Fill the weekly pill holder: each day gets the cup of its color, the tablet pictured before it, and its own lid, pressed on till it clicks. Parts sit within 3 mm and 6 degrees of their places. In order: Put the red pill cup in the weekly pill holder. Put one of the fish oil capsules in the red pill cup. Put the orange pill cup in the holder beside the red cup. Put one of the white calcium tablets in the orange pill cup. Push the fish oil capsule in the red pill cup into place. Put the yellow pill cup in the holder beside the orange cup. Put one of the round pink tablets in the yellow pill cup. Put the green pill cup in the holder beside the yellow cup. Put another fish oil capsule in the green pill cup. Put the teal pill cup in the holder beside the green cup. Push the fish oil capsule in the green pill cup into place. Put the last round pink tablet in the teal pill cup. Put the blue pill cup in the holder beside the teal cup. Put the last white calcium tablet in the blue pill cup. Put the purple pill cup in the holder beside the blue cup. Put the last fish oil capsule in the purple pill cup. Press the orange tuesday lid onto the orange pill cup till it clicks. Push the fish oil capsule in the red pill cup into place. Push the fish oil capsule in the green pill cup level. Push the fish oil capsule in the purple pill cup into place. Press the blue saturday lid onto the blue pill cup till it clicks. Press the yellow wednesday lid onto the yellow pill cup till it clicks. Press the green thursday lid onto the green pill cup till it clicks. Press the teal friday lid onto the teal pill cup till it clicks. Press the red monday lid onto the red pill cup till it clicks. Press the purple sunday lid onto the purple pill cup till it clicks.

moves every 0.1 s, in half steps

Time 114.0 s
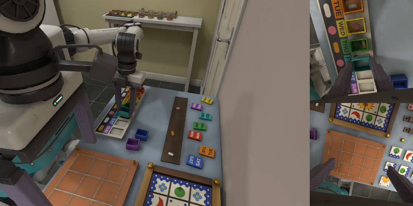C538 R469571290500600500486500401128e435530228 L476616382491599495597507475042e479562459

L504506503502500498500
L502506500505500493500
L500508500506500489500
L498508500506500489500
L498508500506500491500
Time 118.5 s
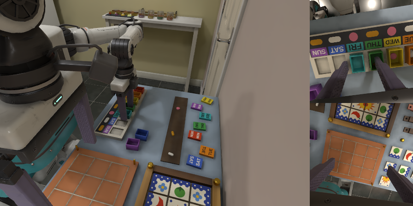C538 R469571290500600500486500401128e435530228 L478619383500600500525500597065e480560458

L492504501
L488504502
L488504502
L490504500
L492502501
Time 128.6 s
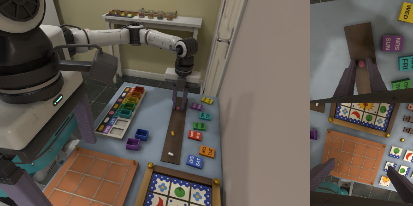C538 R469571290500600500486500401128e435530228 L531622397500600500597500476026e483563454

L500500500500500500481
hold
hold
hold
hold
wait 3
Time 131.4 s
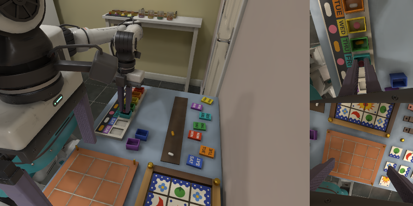C538 R469571290500600500486500401128e435530228 L476614382493600494597506476014e479560460

L502506500
L502510500498500502500
L504508503
L503504505500500498500
L502506502505500493500
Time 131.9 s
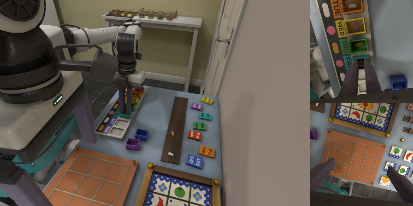C538 R469571290500600500486500401128e435530228 L476616382493600494597505476014e478561461

L502512500510500489500
L500518500509500491500
L500522500505500493500
L500516500
hold
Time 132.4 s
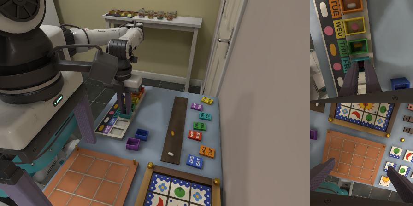C538 R469571290500600500486500401128e435530228 L476620382500600499597500476014e481562457

L500502500
hold
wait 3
L500498500502500498510
L500498500502500498506
L500500500500500500500
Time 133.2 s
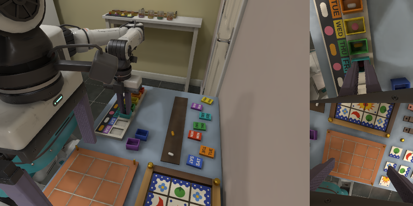C538 R469571290500600500486500401128e435530228 L476620382500600500597500476015e481562456

hold
hold
hold
hold
hold
L500498500500500500495
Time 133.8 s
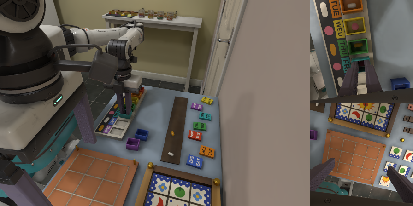C538 R469571290500600500486500401128e435530228 L476620382500600500597500476010e481562456

hold
hold
hold
L500492500
L500484500
L500478500
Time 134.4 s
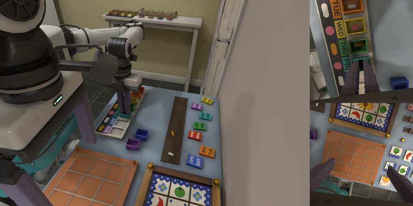C538 R469571290500600500486500401128e435530228 L476618382500600500597500476010e481561456

L502476498
L508480491
L516484478500500500540
L527492460500500500540
L540498442500500500540
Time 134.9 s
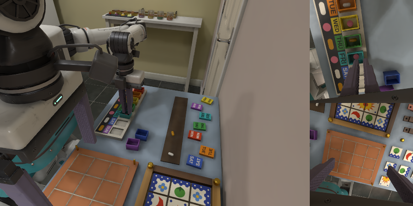C538 R469571290500600500486500401128e435530228 L480613377500600500597500476010e485558451

L547502433500500500540
L547504433500500500530
L542508438
L537510447
L528510462
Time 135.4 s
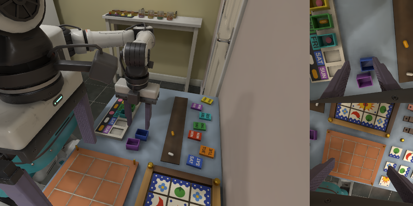C538 R469571290500600500486500401128e435530228 L492614360499600501597501476055e492559434

L516508476
L508506491
L502502498
L500500500
hold
L500502500
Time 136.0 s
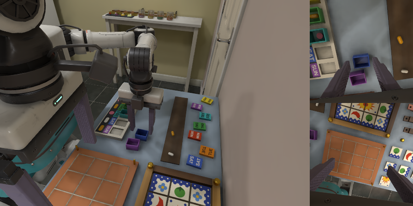C538 R469571290500600500486500401128e435530228 L494616357500600500597500476055e493559431

L500512500
L500524500500502500500
L500522500
L500514500e499502506
L498508500e500496502
